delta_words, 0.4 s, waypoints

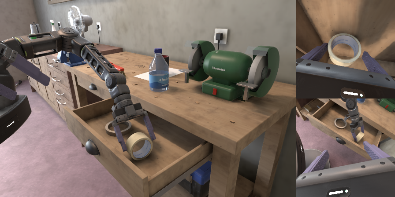R -322 169 504, 39 75 53, 92 -36 -17, 110. L -54 456 652, 34 75 -56, 87 -2 49, 110. Camera 1235, -2 39 92, 100 4 0

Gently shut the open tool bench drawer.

R right 0 tipaway 0 L left 33 up 72 near 8 tipaway 9 cw 8 tipright 7 close 39
